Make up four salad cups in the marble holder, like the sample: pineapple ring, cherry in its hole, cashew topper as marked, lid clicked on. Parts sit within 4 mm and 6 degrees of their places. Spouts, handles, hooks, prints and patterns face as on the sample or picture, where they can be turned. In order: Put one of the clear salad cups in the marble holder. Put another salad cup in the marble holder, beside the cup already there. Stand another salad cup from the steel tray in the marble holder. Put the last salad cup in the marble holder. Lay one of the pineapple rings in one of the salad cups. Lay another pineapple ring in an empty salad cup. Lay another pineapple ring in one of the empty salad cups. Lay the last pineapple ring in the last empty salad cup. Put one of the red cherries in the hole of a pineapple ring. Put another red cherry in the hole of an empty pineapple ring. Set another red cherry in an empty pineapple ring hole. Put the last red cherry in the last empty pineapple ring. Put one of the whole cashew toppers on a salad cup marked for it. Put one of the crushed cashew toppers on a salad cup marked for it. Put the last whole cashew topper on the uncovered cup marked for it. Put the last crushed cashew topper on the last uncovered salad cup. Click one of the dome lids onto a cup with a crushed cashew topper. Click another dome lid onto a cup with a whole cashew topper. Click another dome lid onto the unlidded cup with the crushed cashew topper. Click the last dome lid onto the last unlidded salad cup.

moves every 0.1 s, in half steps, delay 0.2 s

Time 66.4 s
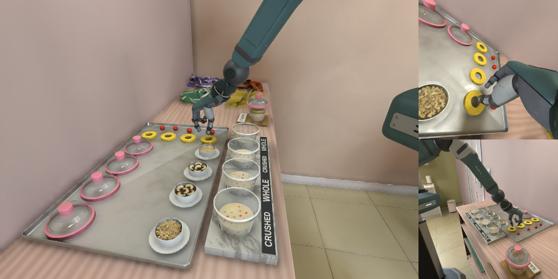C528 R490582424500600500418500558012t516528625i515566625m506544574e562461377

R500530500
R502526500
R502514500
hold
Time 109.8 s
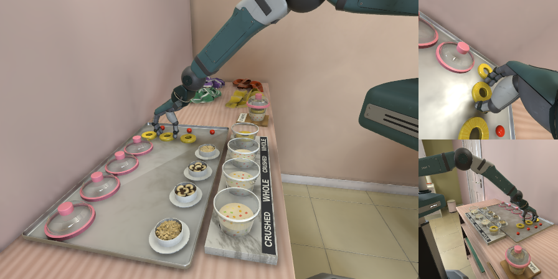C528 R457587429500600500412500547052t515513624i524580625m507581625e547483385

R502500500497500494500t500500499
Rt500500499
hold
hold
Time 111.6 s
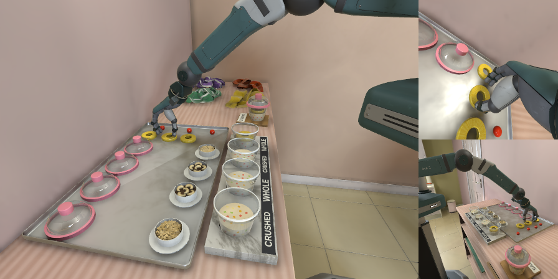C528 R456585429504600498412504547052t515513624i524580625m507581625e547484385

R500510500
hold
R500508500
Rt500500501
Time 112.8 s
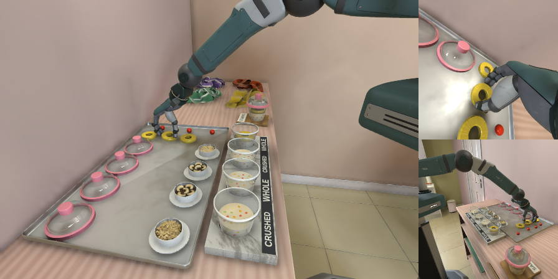C528 R457587429504600498412505547052t515513625i524580625m507581625e547484385

hold
hold
hold
R502504500t501503500i500499500m500499500
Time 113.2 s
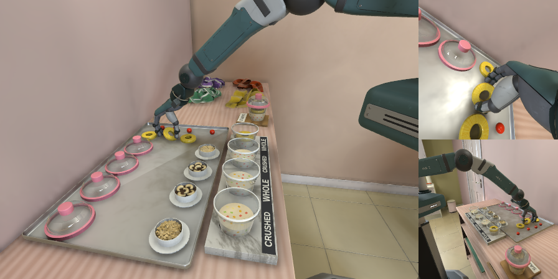C528 R458587429504600498412505547054t515511624i524580625m507581625e547484385

R506504499500500500500t501506500i500497500m500498500
R506504497t501507500m500497500
R504502497498500498500t500505500m500499500
R504502497497500496500t500504500m500499500
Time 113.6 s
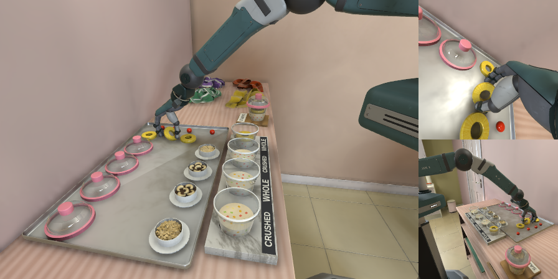C528 R459587428504600498412505547049t515514624i524578625m507579625e547483385

R502502500497500496500t500505500i500497500m500497500
R502500500497500494500t501505500
R500500500497500492500i500497500m500497500
R498500500497500492500t500504500i500498500m500498500
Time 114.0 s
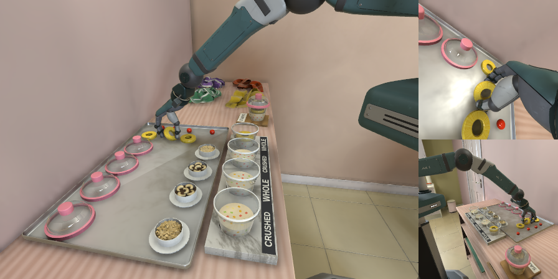C528 R459587428508600496412509547042t515519624i524575625m506576625e547484385

R496498503495500493500t500504500i500497500m500497500
R496496503497500492500t500504499i500497500
R498496502497500492500t500505499i500496500m500496500
Rt500505499i500496499
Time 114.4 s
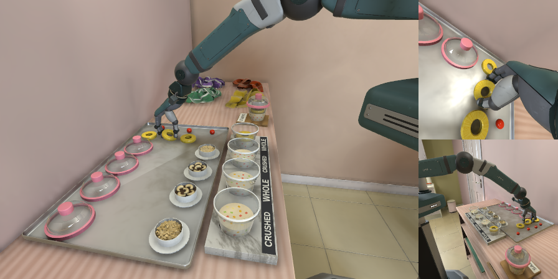C528 R459587428514599493413516547035t515523624i524572625m506573625e546487385

R500498500m500497500
Rt500503500i500497500m500497500
hold
Rt500503500i500498500m500498500
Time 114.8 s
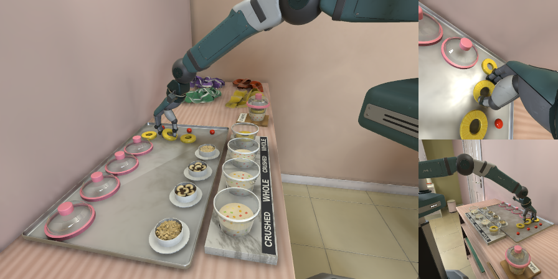C528 R459587428516598491413518547027t515527623i524568625m506569625e546488385

R500498500500500498500t500503500i500497500m500498500
R500496502497500496500t500503500i500497500m500498500
R496496503t500503500i500497500m500498500
R496498503t500503499i500497499m500497499
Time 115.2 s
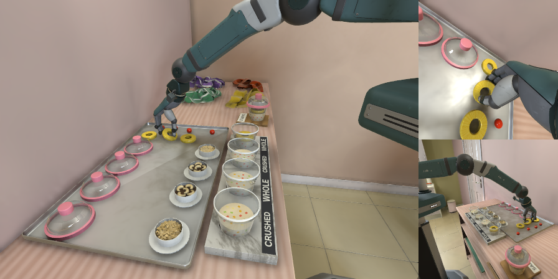C528 R459586428517598491414520547021t515530624i524566625m506566625e546489385

R498498500t500503499
R500498500i500498500m500498500
Rt500502500
hold
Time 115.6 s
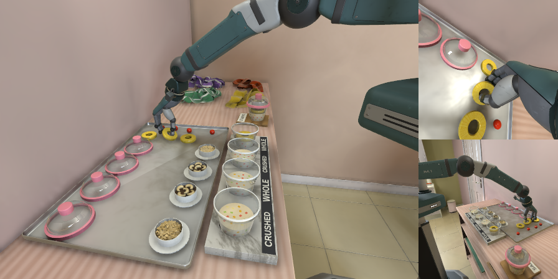C528 R458586428518598490414520547016t515532623i524563624m506564624e546490385

Rt500502500i500499500m500499500
R500498500503500508500
R502494500506500513500
R504490499506500513500
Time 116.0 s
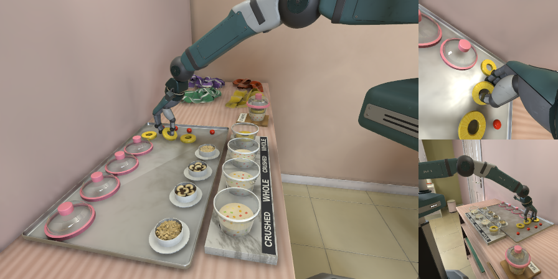C528 R458585428515598492413518547014t516534623i524562625m506563625e546488385

R504486499506500511500t500502500i500498500m500498500
R502480500506500513500
R504474497509500517500t499500502i500498501m500497501
R504474497509500517500t499501502i500497501m500496501
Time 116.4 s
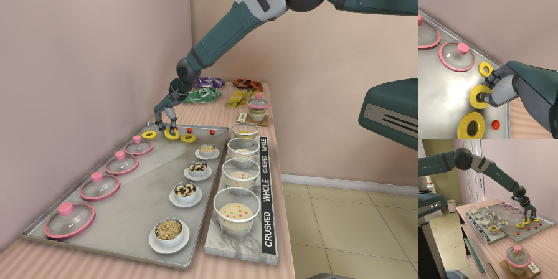C528 R458582428506600497412506548011t516535623i524560625m506561625e548480385

R504474497509500517500t500498500i500501500m500501500
R502480500506500513500t500504498i500498499m500498499
R502486500506500509500t501507498i499497499m500497499
Rt501507498i499495499m500496499
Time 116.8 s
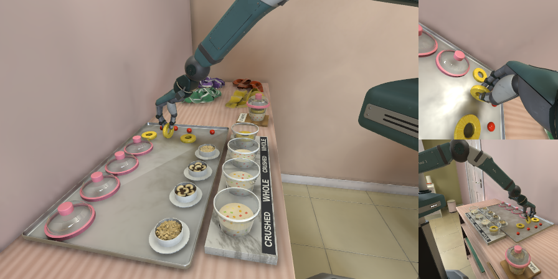C528 R459577428494600503412493547010t515535624i524560625m506560625e550472383

Rm500497499
hold
hold
R500504500
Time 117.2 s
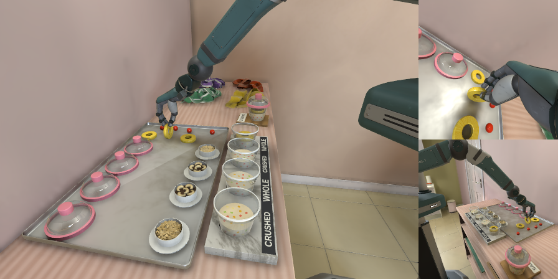C528 R459576428491600505412490547005t515537623i523558625m506557625e550471383

R500510500
R500512500
R502514500
hold
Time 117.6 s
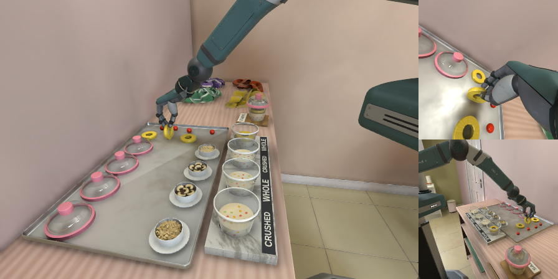C528 R458577428491600505412490547005t515538623i524559625m506557624e550472383

R500506500
R500492500t500502500
R502480500
R502476500
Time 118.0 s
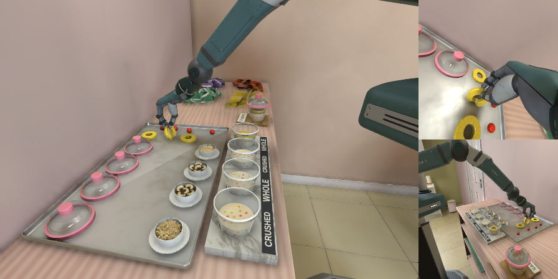C528 R459578428492600505412490547004t515539623i523558625m506557625e550472383

R500480500t500503500
R500488500t500502500
R500494500t500496501i501503501m500502501
Ri501502501m500501501
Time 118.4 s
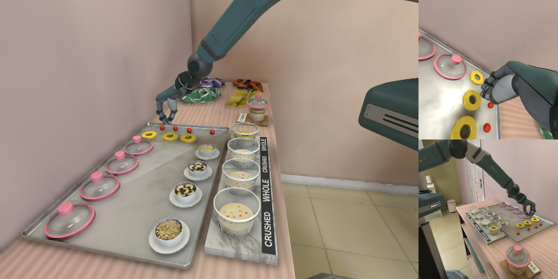C528 R459574428492600505412490547000t516542623i523555624m506556624e551469383

hold
hold
R498510500498500498500t500486500i500513500m500513500
R496518503497500494500t500476500i500520500m500523500
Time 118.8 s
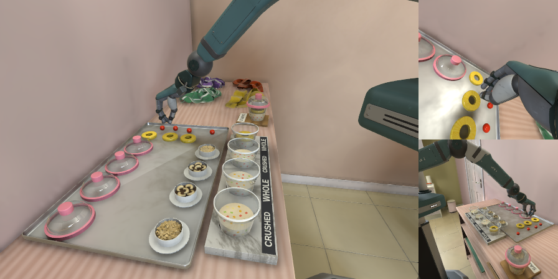C528 R459573428492600505412490547005t515537624i524557625m506557625e551469383

R494522503497500492500i500519500
R495524505494500491500t500488500i500512500m500512500
R495526505494500491500m500504500
R497526505494500491500
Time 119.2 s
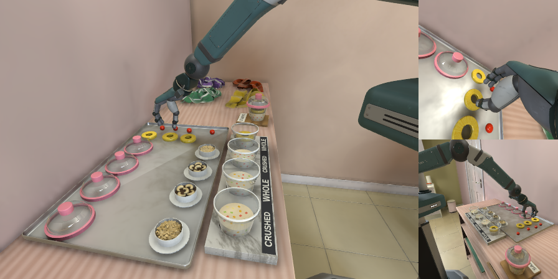C528 R458578429497600501412497548049t515515624i524578625m506579625e549474384

R496522503497500492500i500501500
R498518502497500494500
hold
R500504500
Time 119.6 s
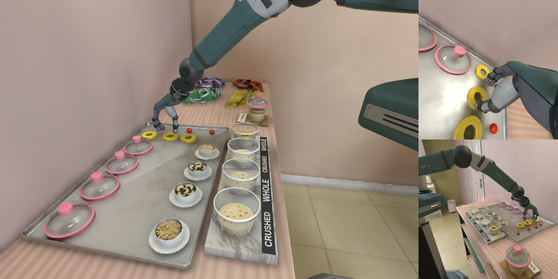C528 R457583429503600498412504548052t515513624i524580625m506580625e548481385

R500500500
hold
hold
hold
R500504500
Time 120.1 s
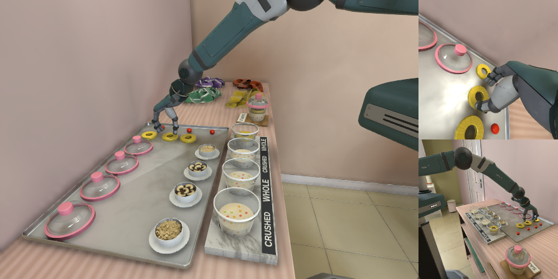C528 R457584430503600498412504548052t515513624i524580625m506580625e548482385

R500508500
R500512500
R500514502
R500514500
R500512500
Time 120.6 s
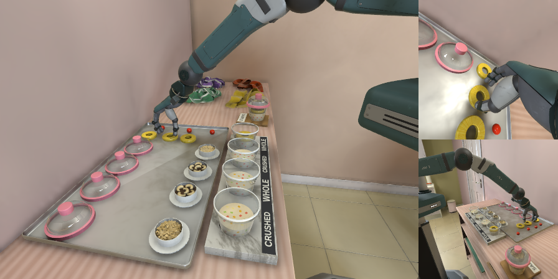C528 R457586430503600498412504548052t515513624i524580625m506580625e547484385

hold
hold
R502508500
R506508497
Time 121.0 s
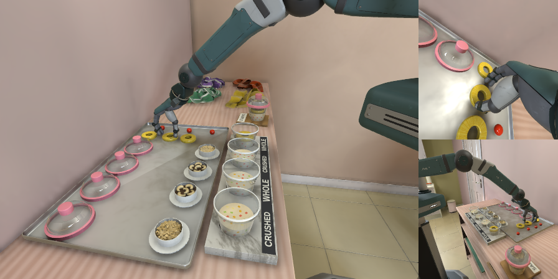C528 R457587430504600498412504548052t515513624i524580625m506580625e547485385

R506508497t500500501
R506508497
R506508497
R506506497
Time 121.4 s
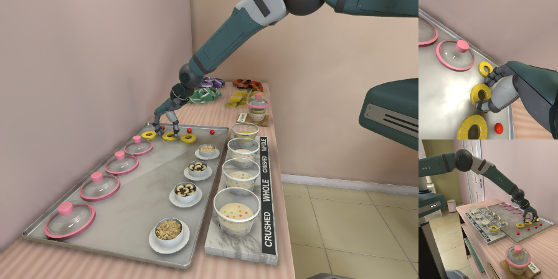C528 R458587429504600498412504548051t515514624i524580625m506580625e547484385

Rt500499500
hold
hold
Rt500502500
